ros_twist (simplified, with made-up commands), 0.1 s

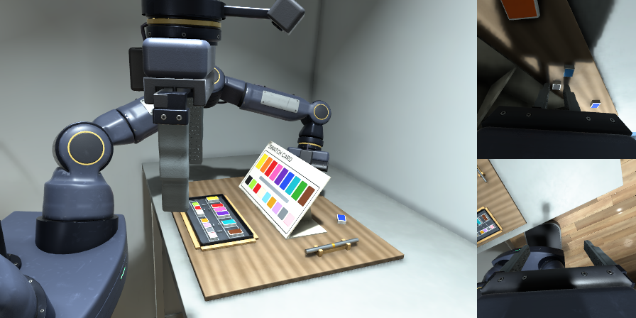R 340 -200 288, 0 0 -100, 0 -100 0, 110. L 573 337 32, -16 -42 -89, 93 -36 0, 27. Base. Camera 385 -518 406, 2 95 -31, 100 -1 4

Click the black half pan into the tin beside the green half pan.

right_twist: {linear: {x: 0.000, y: 0.000, z: 0.000}, angular: {x: 0.00, y: 0.00, z: 0.00}}
right_gripper: {position: 0.110}
left_twist: {linear: {x: 0.000, y: 0.000, z: 0.000}, angular: {x: 0.00, y: 0.00, z: 0.00}}
left_gripper: {position: 0.000}
cmd_vel: {linear: {x: 0.000, y: 0.000}, angular: {z: 0.00}}
